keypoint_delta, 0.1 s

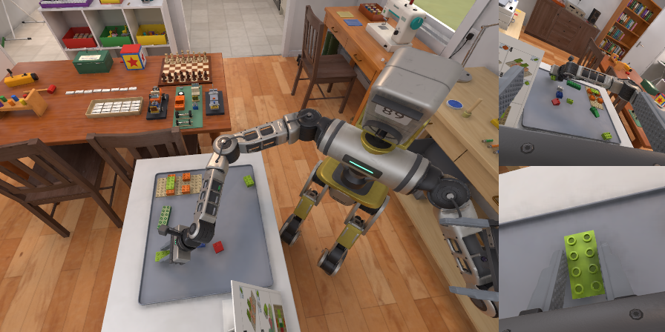R -276 821 252, -70 71 -11, -15 0 99, 31. L 389 439 137, -99 7 14, 11 -32 94, 110. Base. Camera 869, 1 79 61, 100 -2 0

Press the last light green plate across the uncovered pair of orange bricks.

R497489546505500503508500441 L500500500 B500500500
